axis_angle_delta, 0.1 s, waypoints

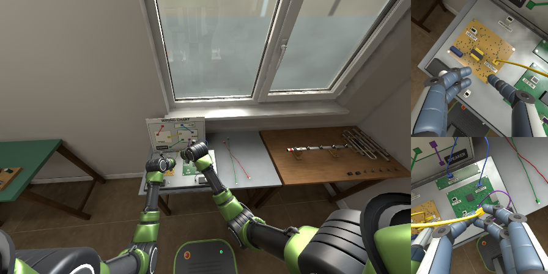R 572 28 959, 34 -19 -92, -33 -94 7, 0, tips 0 -10 145, 12 13 147, -12 -5 141. L 571 212 868, 29 29 -91, 55 -83 -9, 28, tips 0 23 145, 12 -22 147, -12 -22 147. Base. Camera 112 -5 1668, 67 -5 -74, -7 -100 0

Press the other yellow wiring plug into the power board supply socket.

right position: 0.1 0.5 -0.5; rotation: -0.01 0.37 0.93 0.9; thumb: 0.0 2.2 -1.1; index: 0.0 -3.4 -2.1; middle: 0.0 -0.8 -0.6
left position: -3.5 1.9 2.1; rotation: 0.49 0.07 0.87 0.7; gripper: 2.8; thumb: 0.0 -0.1 -0.1; index: 0.0 0.0 0.0; middle: 0.0 0.0 0.0
base: 0.0 0.0 0.0
